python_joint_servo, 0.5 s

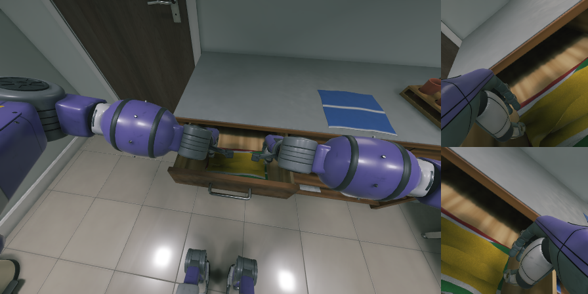R joints 92 47 -92 123 23 -77 86, 467 -116 758, 0 0 -100, 100 -1 0, 23, tips 15 28 124, 21 65 125, 4 66 125, -13 66 121. L joints 107 39 -108 121 27 -75 98, 469 80 759, 0 0 -100, -100 1 0, 23, tips 15 -28 124, 21 -65 126, 3 -66 125, -13 -66 121. Torso joints 358. Base. Head 8 56. Camera 177 10 1225, 55 8 -83, 14 -99 0
right.servo_j([1.609, 0.827, -1.598, 2.154, 0.406, -1.344, 1.500])
right.gripper.move(0.023)
right.move_thumb(0.015, 0.028, 0.124)
right.move_index(0.021, 0.065, 0.125)
right.move_middle(0.004, 0.066, 0.125)
right.move_ring(-0.013, 0.066, 0.121)
left.servo_j([1.865, 0.680, -1.888, 2.118, 0.464, -1.315, 1.714])
left.gripper.move(0.023)
left.move_thumb(0.015, -0.028, 0.124)
left.move_index(0.021, -0.065, 0.126)
left.move_middle(0.003, -0.066, 0.125)
left.move_ring(-0.013, -0.066, 0.121)
torso.move(0.358)
base.move(0.000, 0.000, 0.000)
head.move(0.140, 0.978)

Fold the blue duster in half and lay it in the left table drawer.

right.servo_j([1.690, 0.856, -1.570, 2.212, 0.507, -1.379, 1.462])
right.gripper.move(0.027)
right.move_thumb(0.015, 0.026, 0.124)
right.move_index(0.021, 0.068, 0.125)
right.move_middle(0.004, 0.068, 0.125)
right.move_ring(-0.013, 0.068, 0.121)
left.servo_j([1.798, 0.639, -1.861, 2.083, 0.411, -1.397, 1.851])
left.gripper.move(0.017)
left.move_thumb(0.015, -0.031, 0.124)
left.move_index(0.021, -0.062, 0.125)
left.move_middle(0.004, -0.063, 0.125)
left.move_ring(-0.013, -0.063, 0.121)
head.move(0.139, 0.976)
